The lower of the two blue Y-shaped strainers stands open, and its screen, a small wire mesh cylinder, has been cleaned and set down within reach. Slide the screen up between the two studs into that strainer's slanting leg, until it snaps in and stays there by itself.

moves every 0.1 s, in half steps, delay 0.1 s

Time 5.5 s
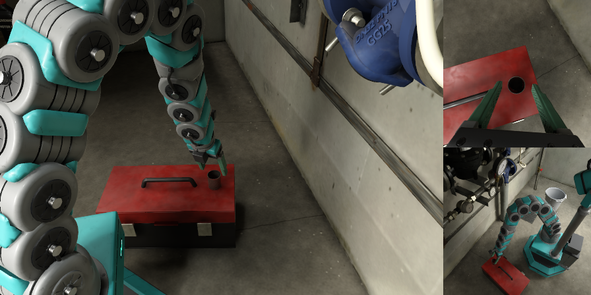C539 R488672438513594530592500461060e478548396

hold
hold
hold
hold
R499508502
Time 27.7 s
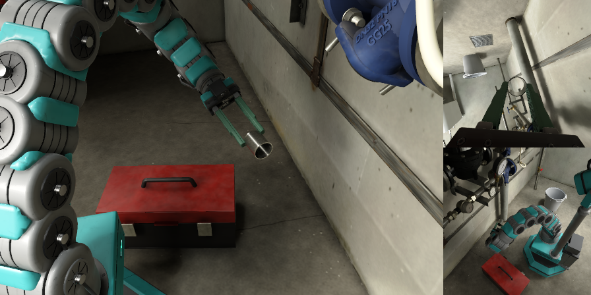C539 R513608392551531420584464540036e456539417

R517442453463498490500e480526513
R519444454462498491500e478530513
R519444454462498491500e481534510
R520444456463498490500e484536507
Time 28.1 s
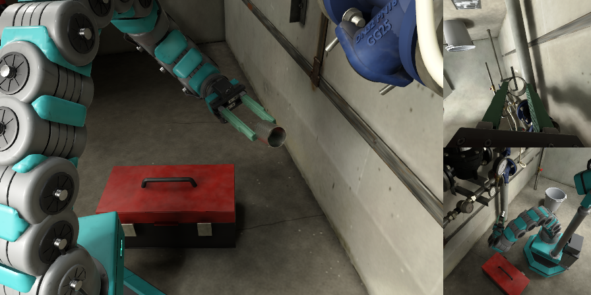C539 R517596381554503416581471551036e452543419

R521442459463498490500e488538504
R523442459462500491500e492544503
R524444462462500491500e492548499
R525444465462500491500e496550499
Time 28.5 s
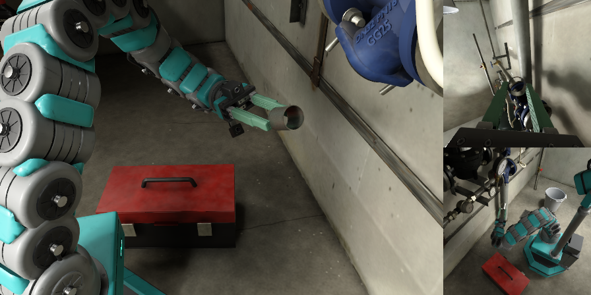C539 R523583372554476419579480559036e450551419

R529444466464502492500
R530446467464502492500e509550488
R527454474470502494500e507546488
R521462480476502495500e513530488
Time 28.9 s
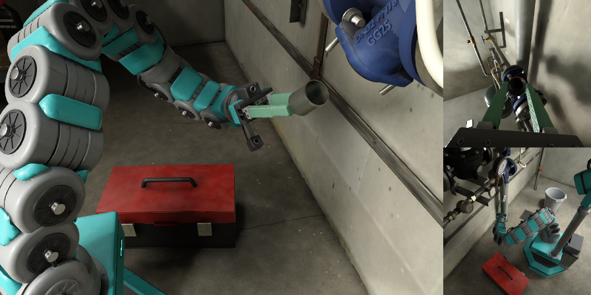C539 R529571365551452429579493561036e451561417

R516472487482502497500e510522491
R512480492488502497500
R505488493494500498500
R500496496
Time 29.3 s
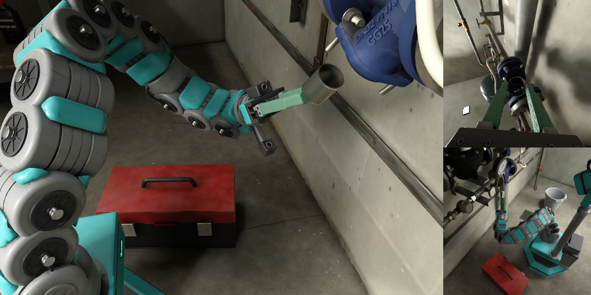C539 R533566363549443434579498561036e454566415

hold
hold
R506490485500500504500
R515482474503500508500
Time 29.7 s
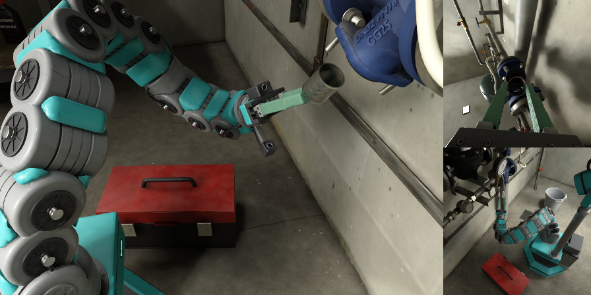C539 R533566363550443435579499561036e454566415

R517476468506498511500
R518474471508498512500
R514470475506498511500
R510472480505498509500e484474481
